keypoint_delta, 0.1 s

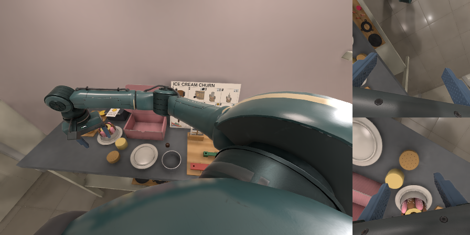R -329 412 284, 1 100 1, -81 1 -58, 74. L -353 194 -43, 0 100 1, -73 0 -69, 110. Base. Head -43 45. Camera 580, 0 70 71, 100 0 0

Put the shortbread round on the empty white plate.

R504512501505500492495500508 L500500500 B500500500
